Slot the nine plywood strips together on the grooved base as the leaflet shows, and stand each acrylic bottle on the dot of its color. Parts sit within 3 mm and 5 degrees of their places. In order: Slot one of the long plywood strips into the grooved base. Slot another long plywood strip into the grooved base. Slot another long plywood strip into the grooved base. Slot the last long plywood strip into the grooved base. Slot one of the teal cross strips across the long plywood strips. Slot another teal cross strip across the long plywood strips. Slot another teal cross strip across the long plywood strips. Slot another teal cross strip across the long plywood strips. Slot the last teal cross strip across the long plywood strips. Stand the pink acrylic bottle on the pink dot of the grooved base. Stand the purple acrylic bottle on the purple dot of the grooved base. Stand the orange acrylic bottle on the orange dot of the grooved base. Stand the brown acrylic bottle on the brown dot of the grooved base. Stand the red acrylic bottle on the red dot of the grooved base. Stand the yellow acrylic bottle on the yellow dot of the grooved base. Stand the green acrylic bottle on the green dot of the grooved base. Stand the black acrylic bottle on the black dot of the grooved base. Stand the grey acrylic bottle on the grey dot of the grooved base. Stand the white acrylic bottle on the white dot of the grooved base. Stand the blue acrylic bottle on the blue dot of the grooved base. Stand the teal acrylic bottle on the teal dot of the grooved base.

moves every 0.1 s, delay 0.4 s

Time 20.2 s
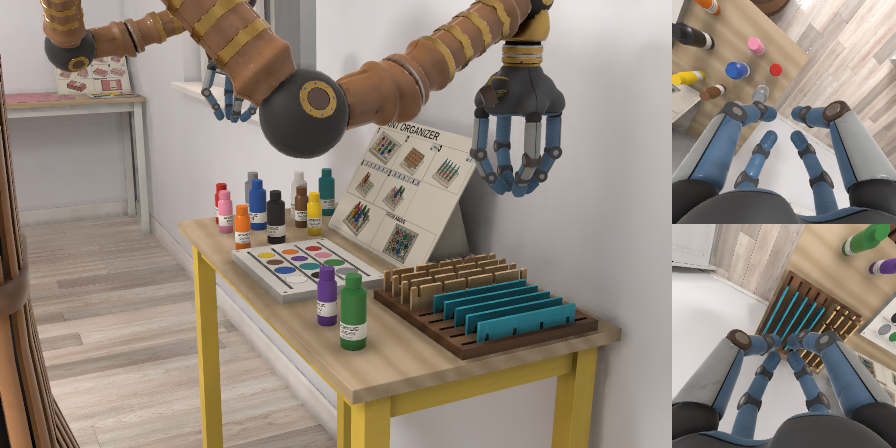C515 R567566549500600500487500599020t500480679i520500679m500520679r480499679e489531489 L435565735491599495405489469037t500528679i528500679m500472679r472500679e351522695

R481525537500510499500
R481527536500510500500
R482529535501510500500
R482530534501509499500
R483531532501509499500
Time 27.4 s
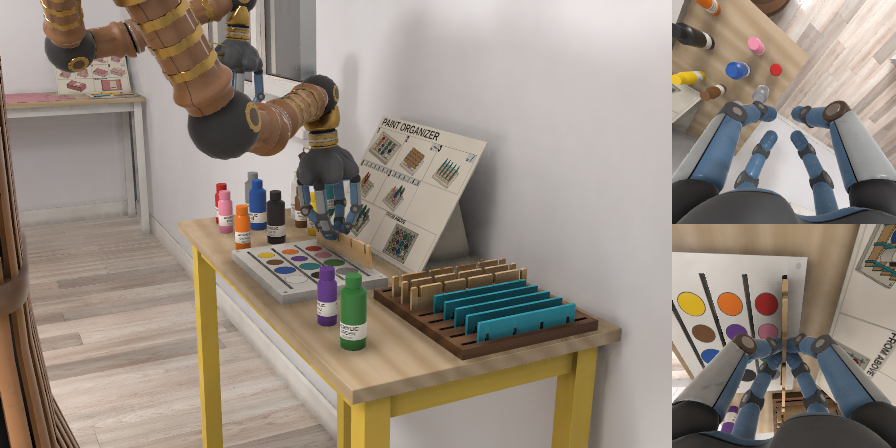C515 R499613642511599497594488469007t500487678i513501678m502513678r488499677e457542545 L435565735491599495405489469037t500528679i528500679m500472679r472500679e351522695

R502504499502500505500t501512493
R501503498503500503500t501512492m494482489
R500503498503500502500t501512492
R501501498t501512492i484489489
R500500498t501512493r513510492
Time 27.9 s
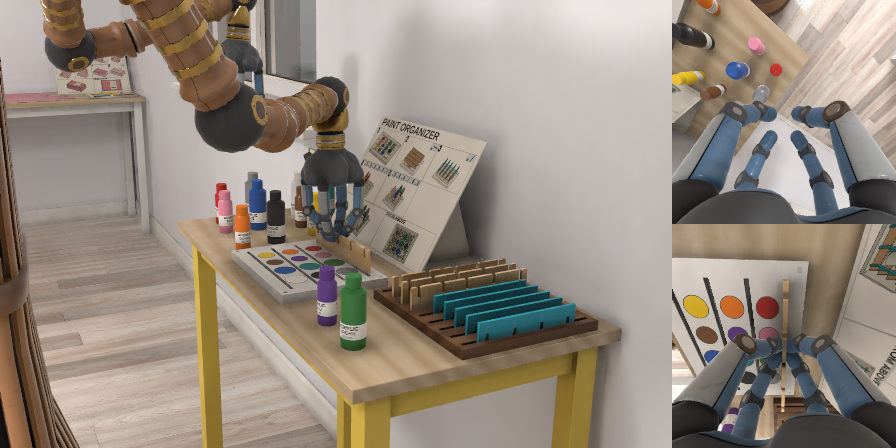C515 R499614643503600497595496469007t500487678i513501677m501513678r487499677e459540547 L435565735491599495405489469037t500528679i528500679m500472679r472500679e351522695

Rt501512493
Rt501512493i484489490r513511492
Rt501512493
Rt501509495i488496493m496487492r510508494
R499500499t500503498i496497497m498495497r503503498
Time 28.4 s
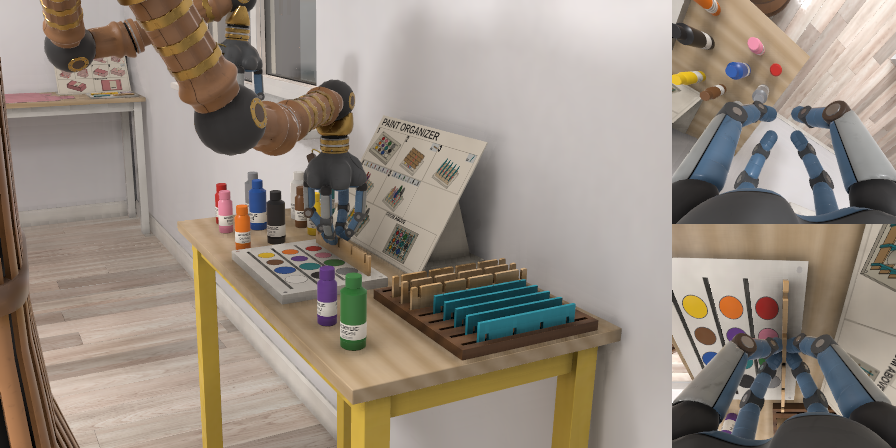C515 R499616643501600500595499469007t500487678i513501677m501513678r488499677e459541546 L435565735491599495405489469037t500528679i528500679m500472679r472500679e351522695

Rt500499500i501500500m500501500r499500500
R500499499i501499500m500501500r499500500
R500497499t500498500i502499500m499502500r498500500
R499496499t500498500i502499500m499502500r497501500
R499493498t500495500i504499500m499506500r495501500
R500485498t500494500i506498500m499506500r494502501
R502479497500498500500t500496500
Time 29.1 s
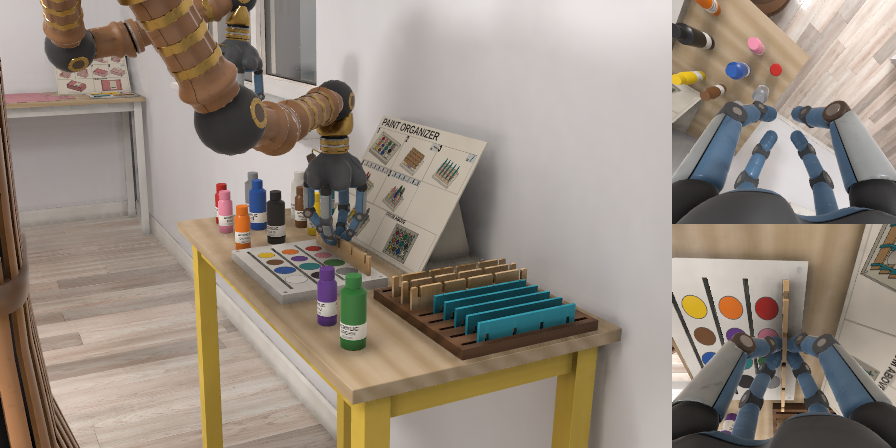C515 R499616643501600500595499469011t500485678i515502678m502515679r486498678e459541546 L435565735491599495405489469037t500528679i528500679m500472679r472500679e351522695

R509481488500491500500t500498501i502499501m499502500
R518487479500483500500
R528492470500475501500i500500501e514501482
R534495464500469501500e517500479
R537497461499467501500
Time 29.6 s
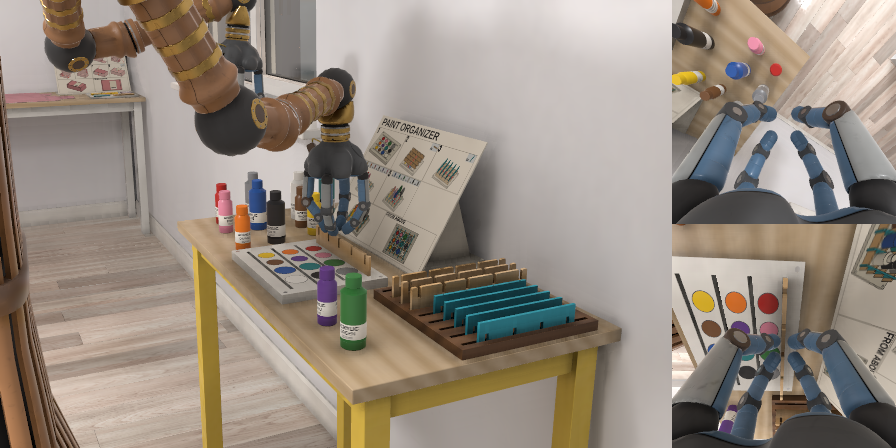C515 R500609642501600500596499472023t500479678i521500678m501521679r480500678e459541545 L435565735491599495405489469037t500528679i528500679m500472679r472500679e351522695

R537498461499467500500
R537499461500466500500
R536500462500466501500
R536502462499467500500
R536503461499467500500
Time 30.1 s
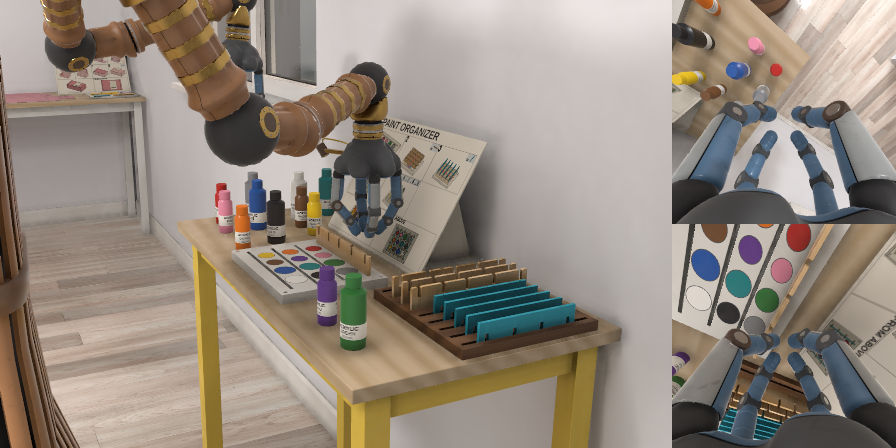C515 R517606624500600501597500524023t500478679i521500679m500521679r479500678e465542534 L435565735491599495405489469037t500528679i528500679m500472679r472500679e351522695

R536504461500467500500
R534505463500469500500
R526506471500475500500
R518505481500483500500e514493491
R508503490499492500500
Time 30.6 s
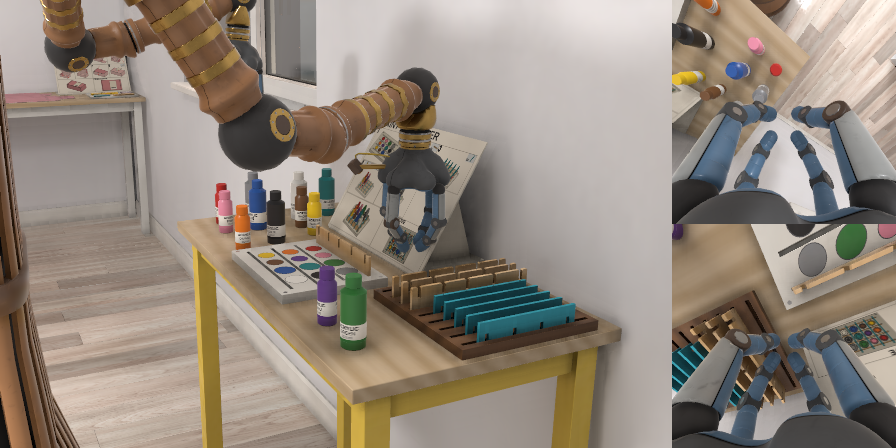C515 R537607603499600501563500578023t500478679i521500679m500521679r479500678e471542522 L435565735491599495405489469037t500528679i528500679m500472679r472500679e351522695

R502501496
hold
hold
R499505498500500499500t500502500i498500500m500499500r501500500
R499512498t500504498i495500498m500496498r504500498
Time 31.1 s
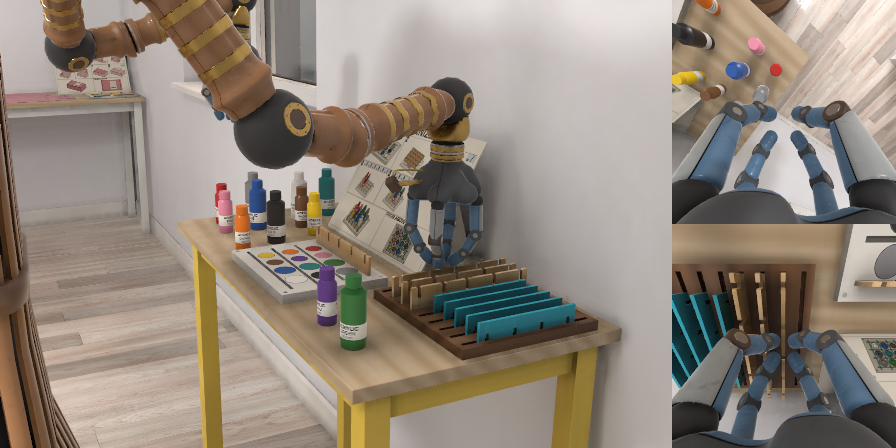C515 R548610592499600500534500594023t500478679i521500679m500521679r479500678e477539515 L435565735491599495405489469037t500528679i528500679m500472679r472500679e351522695

R499513498t500502500i498500500m500499500r501500500
R499510499
R499505499501500499500t500499501
R499501499
hold
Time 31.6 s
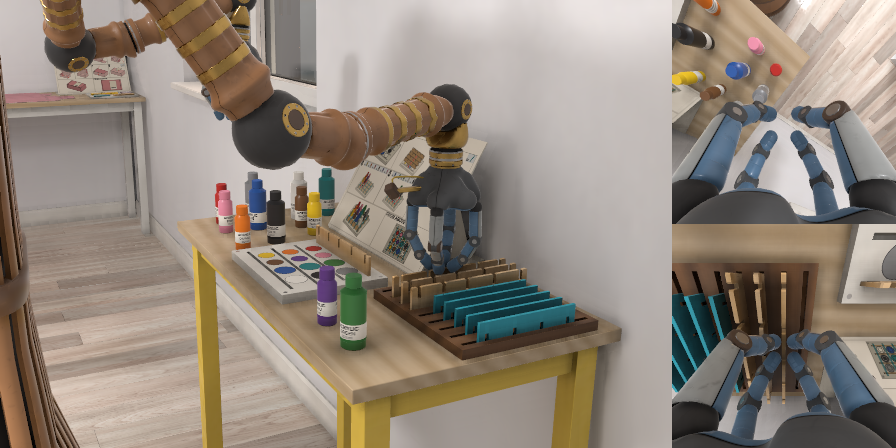C515 R548613592499600500534500594019t500481678i519500678m500519678r481500678e477540516 L435565735491599495405489469037t500528679i528500679m500472679r472500679e351522695

hold
Rt500503500i497500500m500498501r502500501
Rt500505500i495500500m500496501r504500501
Rt500505500i495500500m500495500r505500500
Rt500506500i494500500m500494500r506500500
Rt500500499i500500499m500493499r506500499
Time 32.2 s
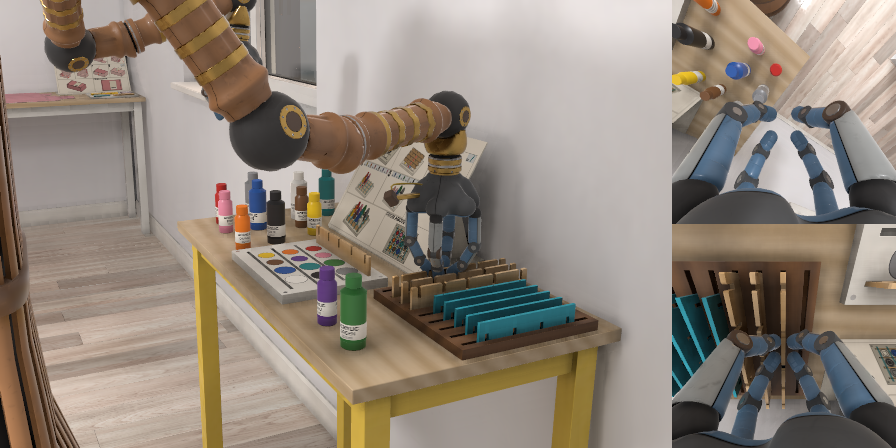C515 R548615592500600501534499594020t500480679i519500679m500520678r480500678e476540516 L435565735491599495405489469037t500528679i528500679m500472679r472500679e351522695

Rt500504498i494499497m499494497r505500497
Rt500509495i487499492m499488492r511501493
Rt500514492i480499489m498483488r517502489
R499497499t500514492i481498488m498482488r517502489
R499489498t500512492i482497489
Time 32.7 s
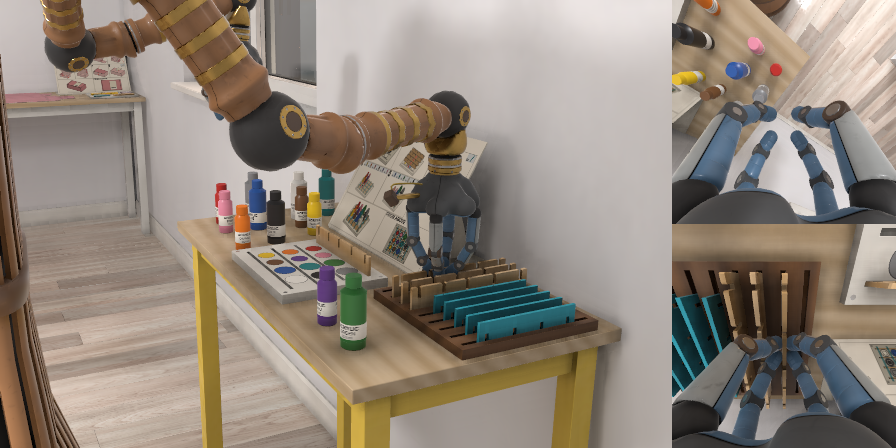C515 R548615592500600501534499594012t500485680i516501680m501516680r484500680e476540516 L435565735491599495405489469037t500528679i528500679m500472679r472500679e351522695

R496479498500499500500t500512493i482496489r515503491
R485473495500496501500m497483490r514503491
R472470492500493501500
R462470490500491501500
R456472489500489502500i483495489r514504491
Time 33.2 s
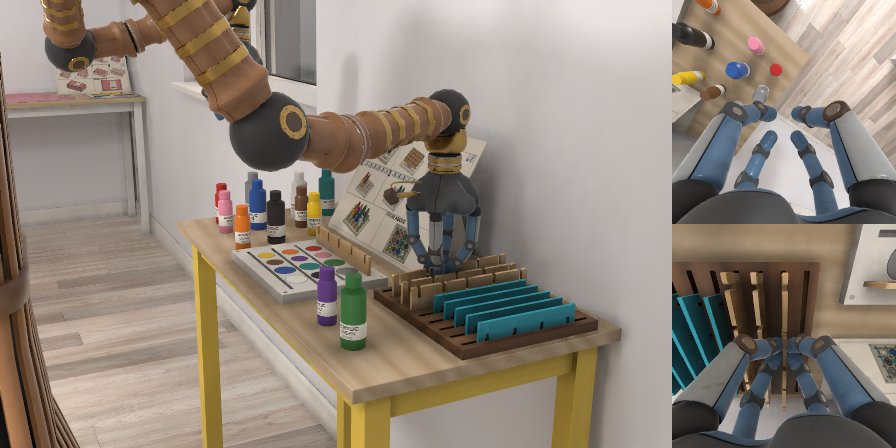C515 R548614592500600501534499594007t500487678i513502678m502513678r488498677e476540515 L435565735491599495405489469037t500528679i528500679m500472679r472500679e351522695

R453475493500485503500
R453478499500481503500
R458487511500476502500i483494490r514505492
R464496522501471502500e504498503
R471504529501468503500
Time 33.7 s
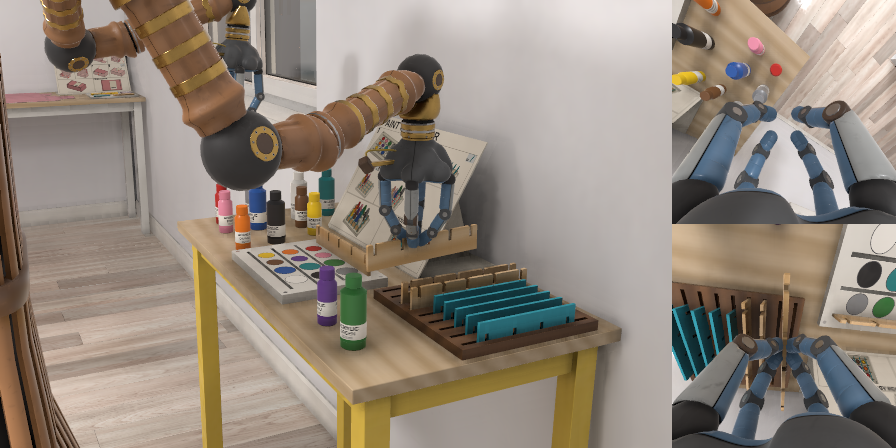C515 R535600589500600501523499597007t500487678i513502678m501513678r488498677e465547510 L435565735491599495405489469037t500528679i528500679m500472679r472500679e351522695

R477509532502467502500i483493490m497483490
R478512534502466502500
R477512534503467502500
R476513535504467502500t501512493i482492489m496483490r514506492
R476514535504467501500
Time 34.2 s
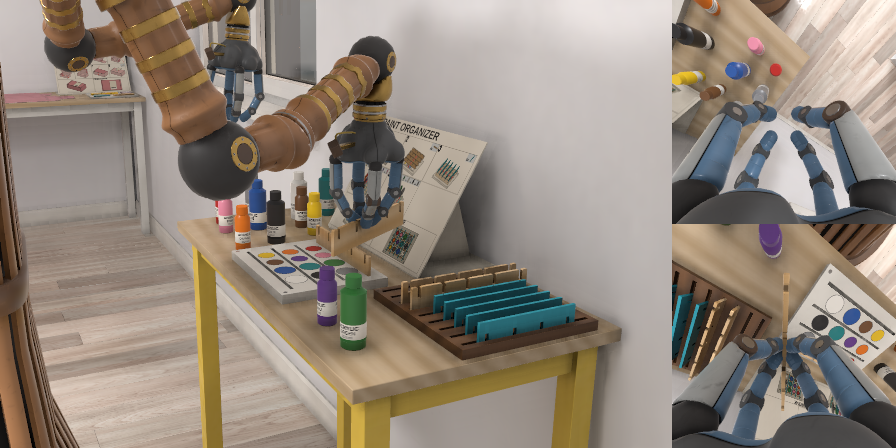C515 R511593597496600502473497596007t500487678i513502678m501513678r488498677e461549510 L435565735491599495405489469037t500528679i528500679m500472679r472500679e351522695

R477517535504468501500
R478519533505471502500
R484519522504480501500t501512493i482491489r514507492
R492516511503490501500
R497509503
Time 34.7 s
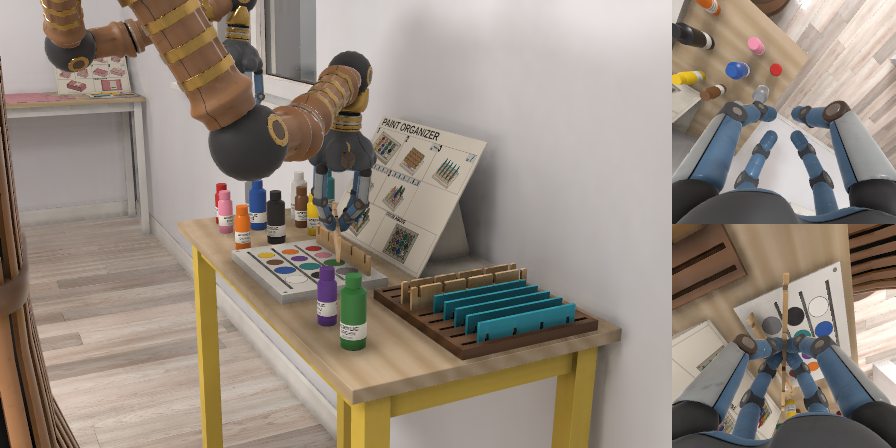C515 R499600616492600501421493561007t500487678i513502678m501513678r488498677e470544518 L435565735491599495405489469037t500528679i528500679m500472679r472500679e351522695

hold
R500499498501500499500
R499499499t501512493i482490489r514508492
hold
Rt501512493m495483490
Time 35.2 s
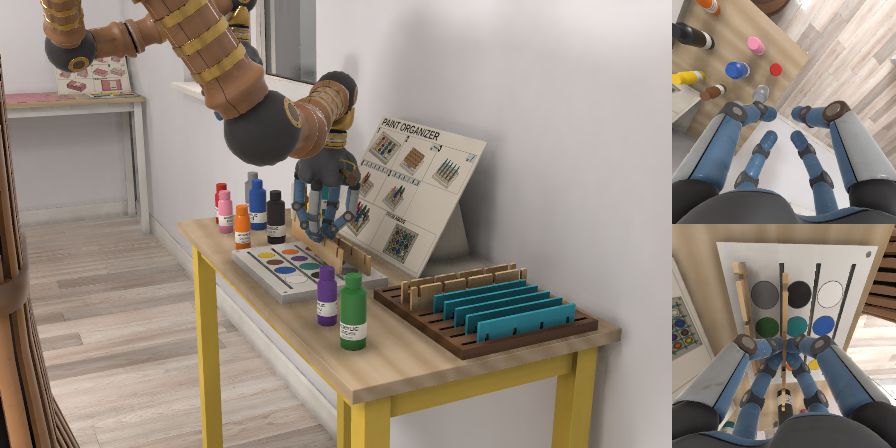C515 R492610627489599502406489533007t500487678i513502678m501513678r488499678e473541524 L435565735491599495405489469037t500528679i528500679m500472679r472500679e351522695

Rt501513493i482489489
R501502498500500501500t501513493
R502506497499499502500t501513492r514509491
R502507496t501513492
R502504496499500501500t501513492
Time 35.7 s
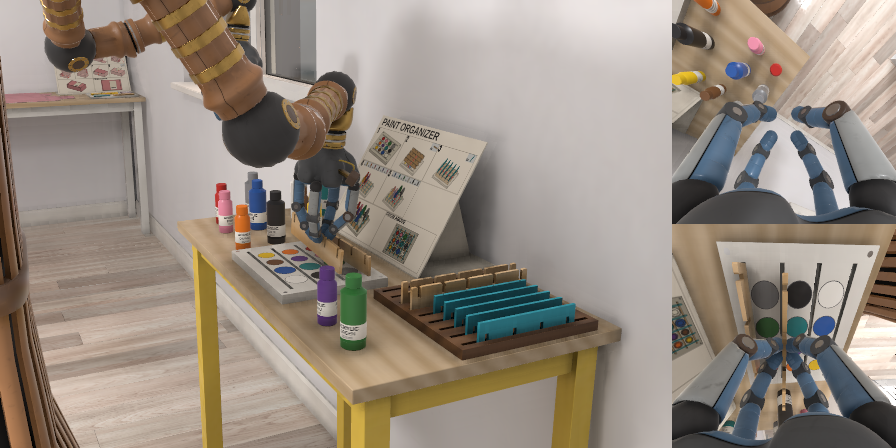C515 R492610627490599503406489533007t500487678i513501678m502513678r488499678e472541524 L435565735491599495405489469037t500528679i528500679m500472679r472500679e351522695

R502502496t501513492
R502500496t501513493r513509492
R502500495501500499500t501513492
R501500495502500497500t501513492
R499501495501500495500t502513492m494483490r513510492
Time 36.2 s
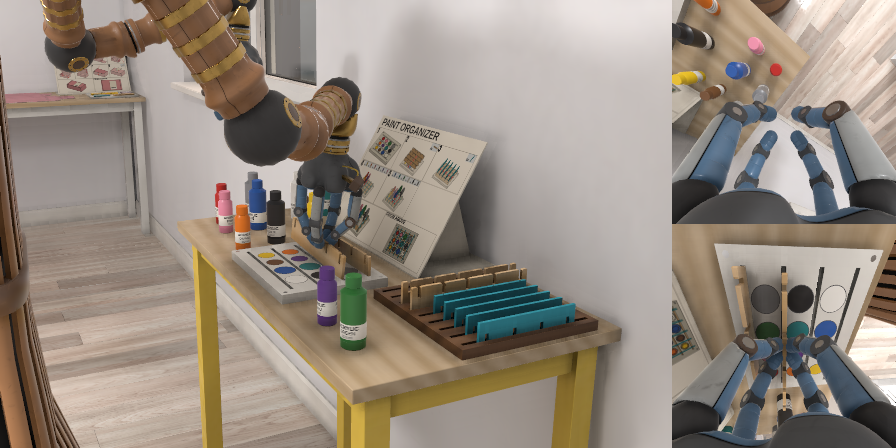C515 R493612627488599502406488532007t500487678i513501678m502513678r488499678e473540525 L435565735491599495405489469037t500528679i528500679m500472679r472500679e351522695

R497503497500500494500t502513492
R496504499499500494500t502513492
R497504500497500496500t502512492
R498503500497500498500t502512492m494483489
R499502500498500499500t502513492
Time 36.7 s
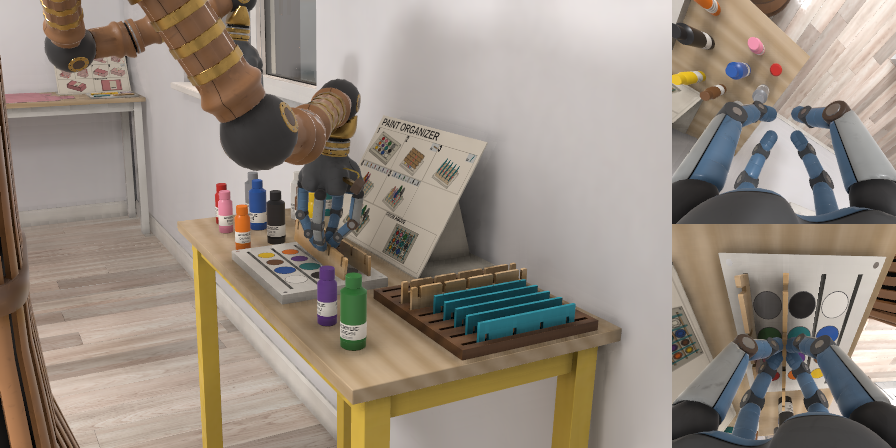C515 R494613625491600503406491532007t500487678i513502678m501513678r488499678e471542522 L435565735491599495405489469037t500528679i528500679m500472679r472500679e351522695

R498501500t502513493
Rt502513493
Rt502513493
Rt502513492
Rt502513492
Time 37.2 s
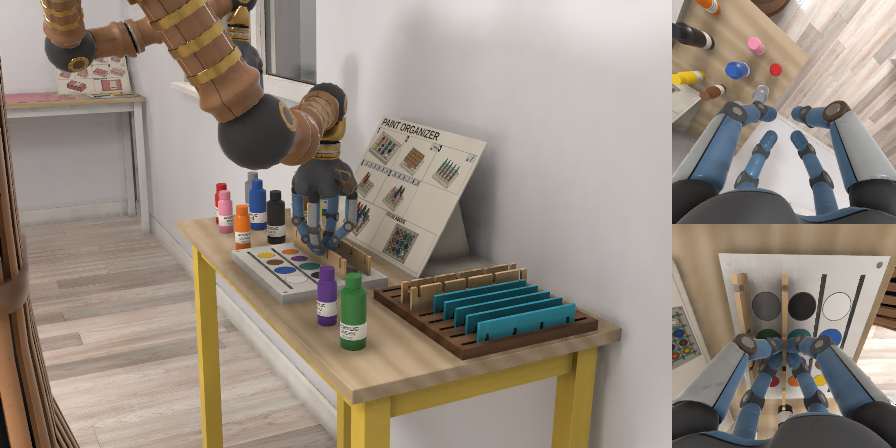C515 R493615625497600499405498533007t500487678i513501678m501513678r488499678e471542524 L435565735491599495405489469037t500528679i528500679m500472679r472500679e351522695

Rt502513492
Rt501510494i486496492m496487493r510507494
Rt500503498i495497498m498496498r504503498
R499500499t500499500i501500500m500501500r499500500
Rt500499500i501499500r499500500
R500499499t500498500i502499500m499502500r498501500
R500496498t500498500i502499500m499502500r497501500
R500493498t500494500i505499500m499505500r494501500
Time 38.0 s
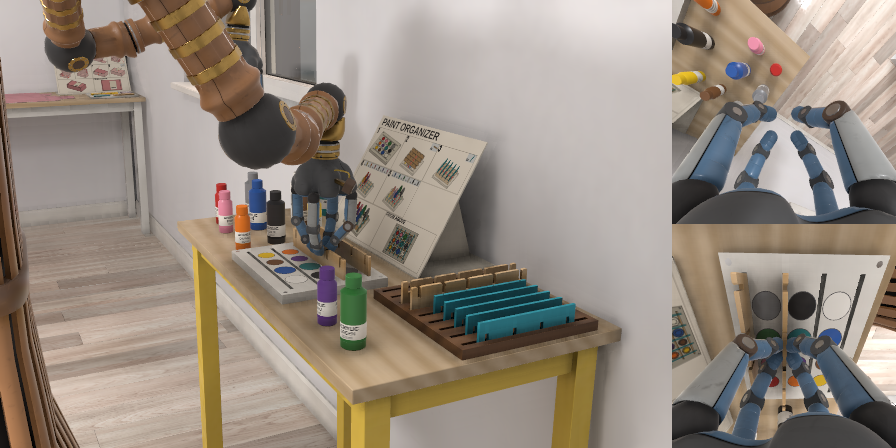C515 R493615625498600498405498533008t500486678i514502679m502514678r487499678e471542524 L435565735491599495405489469037t500528679i528500679m500472679r472500679e351522695

R499486498t500494500i506498500m498506500r493501501
R501481498500501500500
R508482493500507499500i502499500m499502500r497501501
R516486487500513499500e505498494
R525491480500520500500
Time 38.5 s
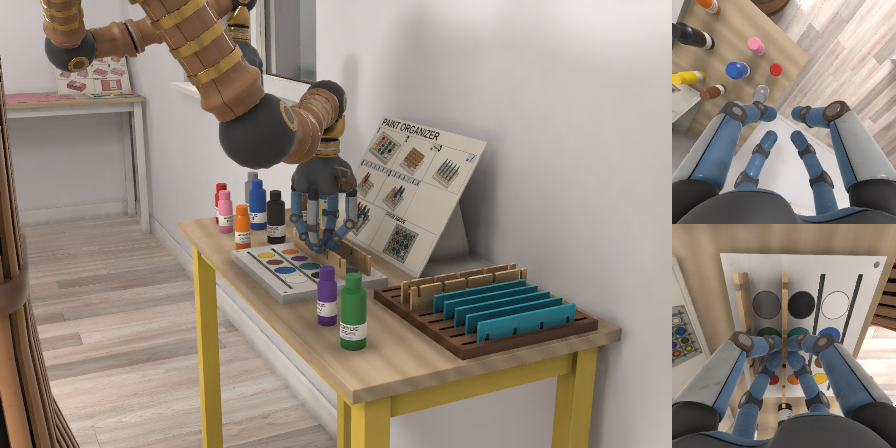C515 R493613625497600498405498533017t500481679i518502679m501518678r483499678e471541524 L435565735491599495405489469037t500528679i528500679m500472679r472500679e351522695

R534495474500527500500
R537497472500530499500
R537498472499530499500
R536499472499530499500
R537500471500530499500
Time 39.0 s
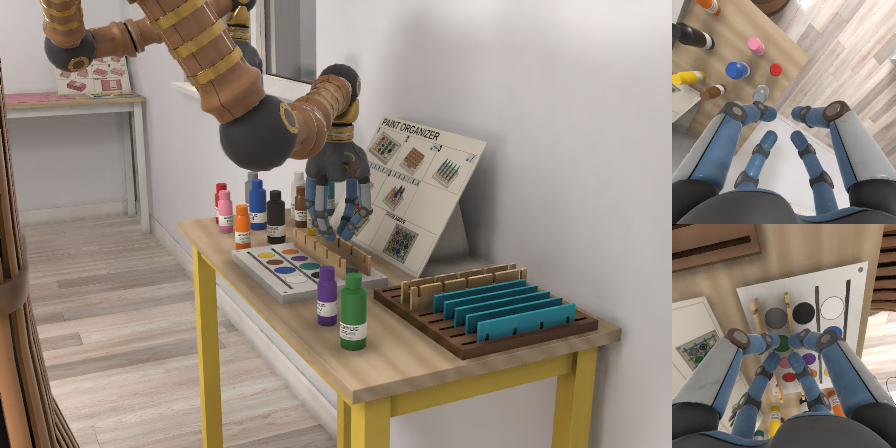C515 R502606619498600499416499555024t500478679i521500679m500521678r479500679e472542520 L435565735491599495405489469037t500528679i528500679m500472679r472500679e351522695

R538500471500530499500
R538501471500530499500
R537502472500530499500
R536504472499530499500
R536504472499529499500
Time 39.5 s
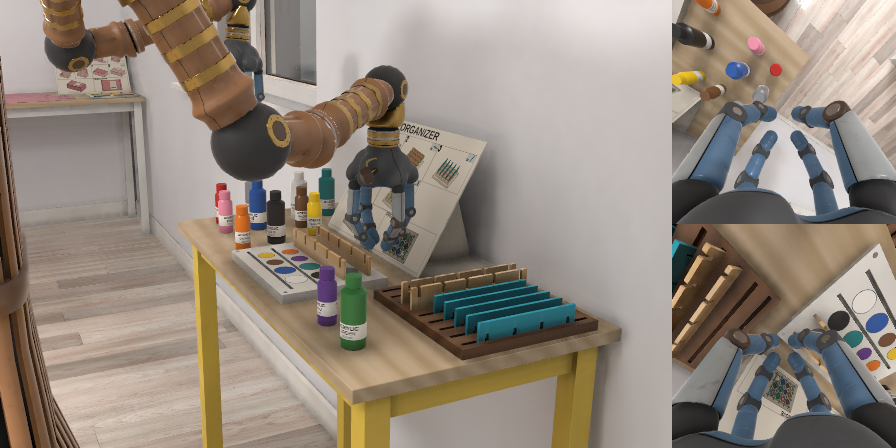C515 R523606604498600500460499592024t500478679i521500679m500521678r479500679e470544515 L435565735491599495405489469037t500528679i528500679m500472679r472500679e351522695

R535505474500527498500
R527505480500521498500
R517505486500514499500
R507502492500507499500
R501500497
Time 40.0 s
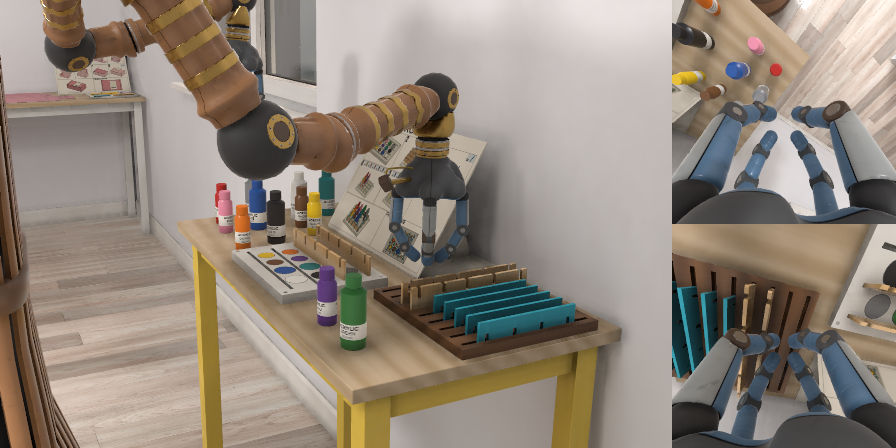C515 R543608589499600500516500599024t500478679i521500679m500521678r479500679e472543512 L435565735491599495405489469037t500528679i528500679m500472679r472500679e351522695

hold
hold
R499506499t500502500i498500500m500498500r501500500
R500512499t500503499i496500498m500496498r504500498
R499513499t500502500i499500500m500499500r501500500
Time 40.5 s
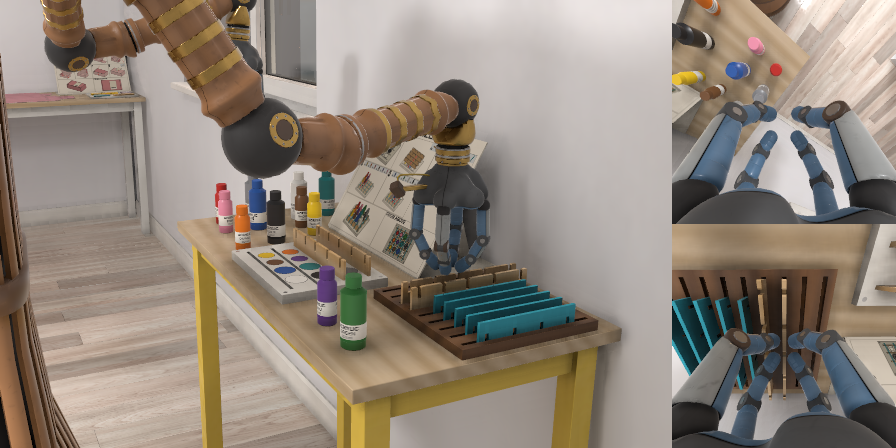C515 R550610584500600500534500594024t500478679i521500679m500521678r479500679e474542512 L435565735491599495405489469037t500528679i528500679m500472679r472500679e351522695

R499510499t500503499i495500498m500496498r505500498
R499505499t500506496i490500495m500491495r510500495
R499501499t500501500i500499500m500500501r501500500
Rt500498501i504499502m500503502r496500502
Rt500496502i504499502m499505502r496501502
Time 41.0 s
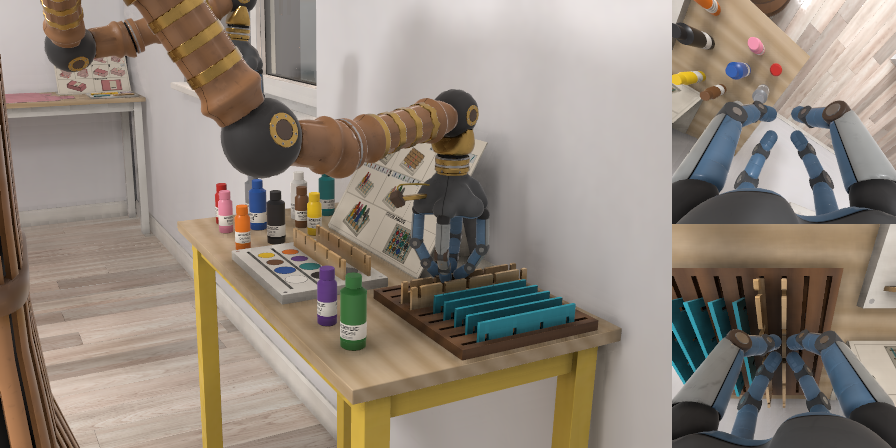C515 R550615584500600500534500594019t500481678i519500678m500519678r481500678e473542512 L435565735491599495405489469037t500528679i528500679m500472679r472500679e351522695

Rt500502499i496500498m499497498r504501498
Rt500507496i488500494m500489494r512500494
Rt500501501i500500501m500500501r500500501
Rt500498501i503499501r498500501
Rt500502499i497498498m498498499r504502498
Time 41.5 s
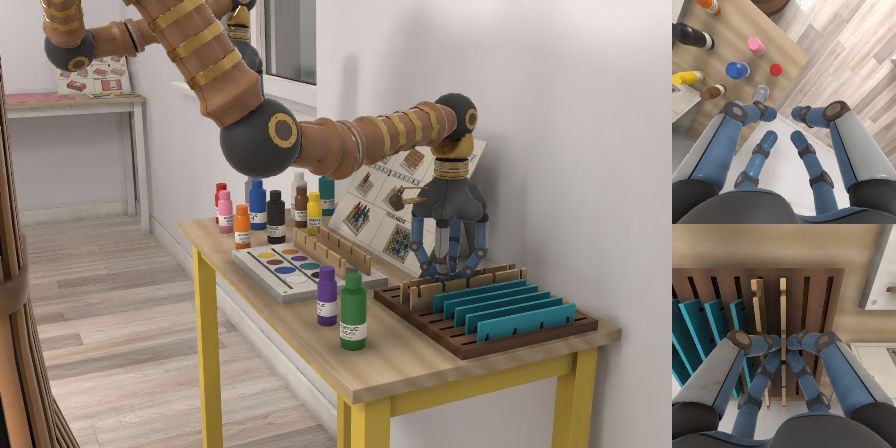C515 R550615584500600500534500594019t500481678i519500678m500519678r481500678e473542512 L435565735491599495405489469037t500528679i528500679m500472679r472500679e351522695

Rt500508495i488499493m499488493r513501493
R500498499t500511494i484500491m500485490r516501490
R499490499t500509495m500487492
R497481500500501500500i488498493m498490494r511503493e505497498
R487477506500507500500t500507496i489497493
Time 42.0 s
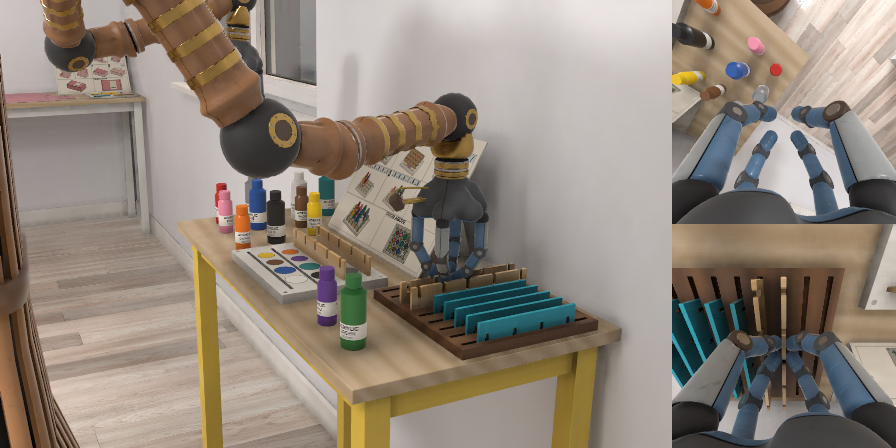C515 R550615584500600500534500594015t500482678i517500677m500517678r484499677e473542512 L435565735491599495405489469037t500528679i528500679m500472679r472500679e351522695

R476477512500514499500
R465480518500520498500i488496493
R458481522500524498500
R455483524500526499500
R455486524500527499500m497490495r511504494
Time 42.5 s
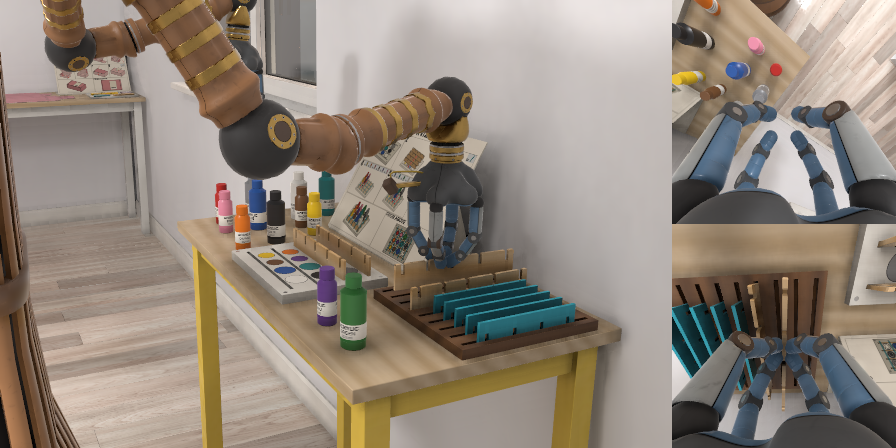C515 R546608586501600500541500591008t500486676i513502675m501514675r488498675e473542512 L435565735490599495405489469037t500528679i528500679m500472679r472500679e351522695

R455491524500527498500
R454495525501527498500i488495493r511505493
R454499525501527499500
R453501525501527499500
R454502525501527498500
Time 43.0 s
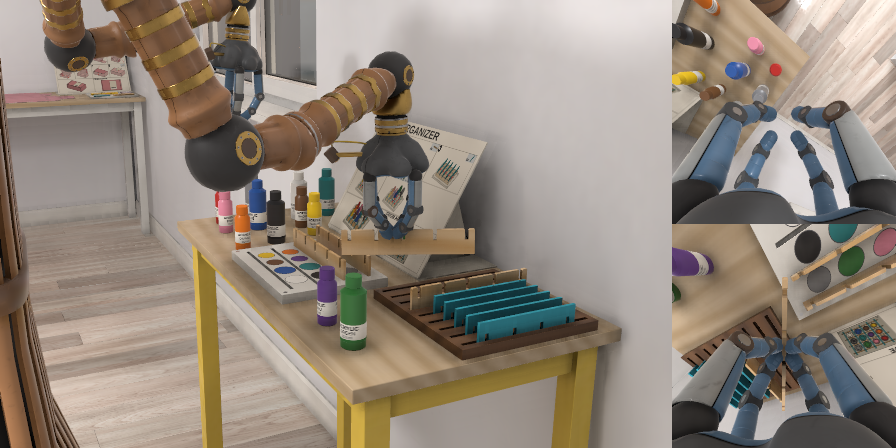C515 R524599599504600499578497563008t500486676i513502675m501514675r487498675e460548517 L435565735491599495405489469037t500528679i528500679m500472679r472500679e351522695

R454503524502527498500i488494493m496490494r511506493
R455506524502527498500
R455508525502526498500
R458513525502524497500
R464518522502522497500
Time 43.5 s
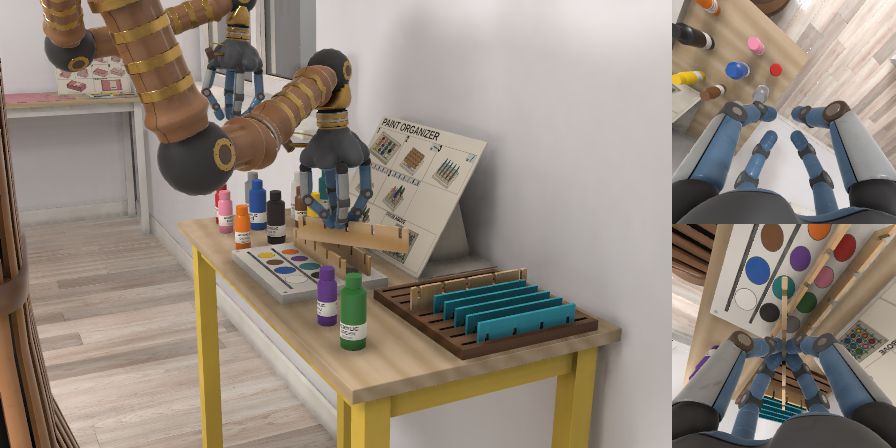C515 R499599614507600498599493515008t500486676i513502675m501514675r488498675e449551523 L435565735490599495405489469037t500528679i528500679m500472679r472500679e351522695

R476519515502514499500i488493493
R488516507502507500500e501499503
R497508501
R500502498i488492493m495491495r511507494
hold
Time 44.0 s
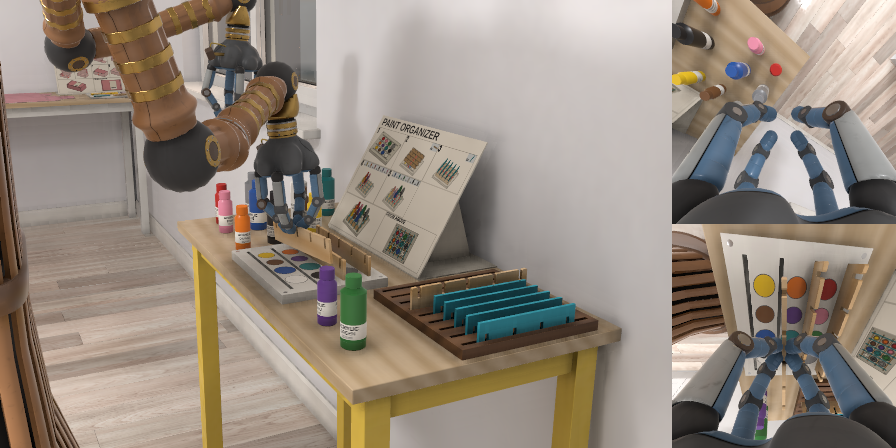C515 R477606628510599496595489471008t500486676i513501675m501513675r487498675e443551530 L435565735491599495405489469037t500528679i528500679m500472679r472500679e351522695

hold
R499503499500500499500
R499507500499500499500
R498506501i488491493r511508493
R498502501
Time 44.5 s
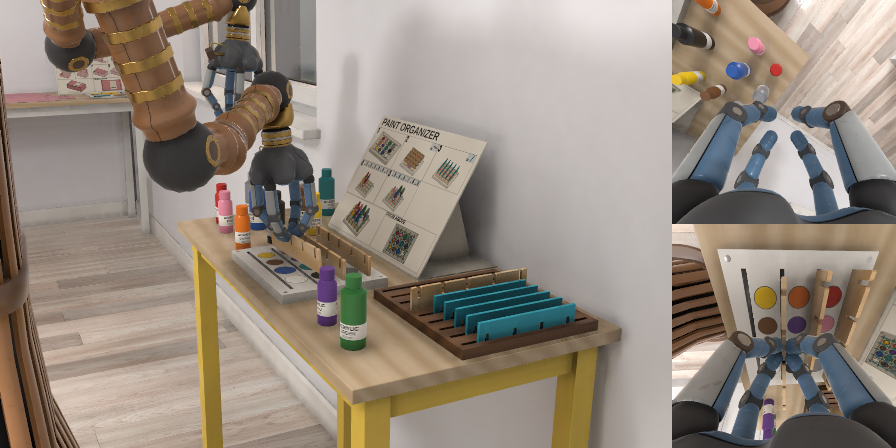C515 R475610629510599497594489467008t500486676i513501675m501514675r487498676e443551530 L435565735491599495405489469037t500528679i528500679m500472679r472500679e351522695

R496501501
R496500501
R497500502499500501500
R498500503499500503500
R501502502499500506500
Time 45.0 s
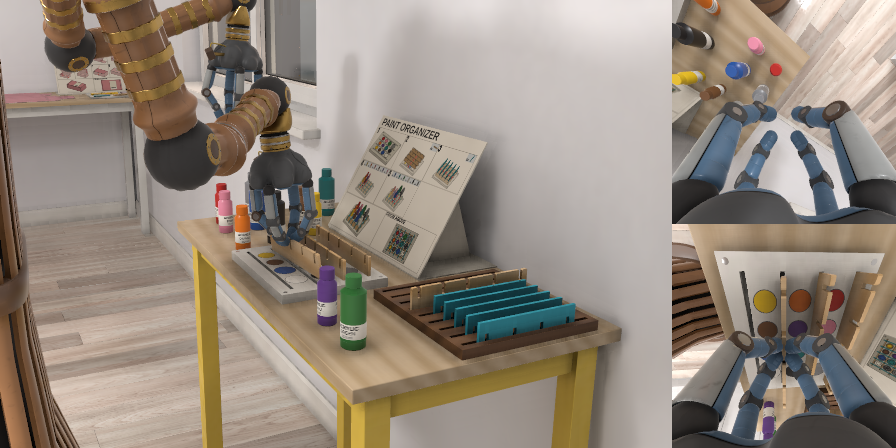C515 R475612630511599496594488467009t500486676i513501675m501514676r487499676e443551531 L435565735491599495405489469037t500528679i528500679m500472679r472500679e351522695

R503504500501500507500i488490492m494491494r511509492
R503504499503500505500
R501504498503500503500
R500503497503500502500
R500502497
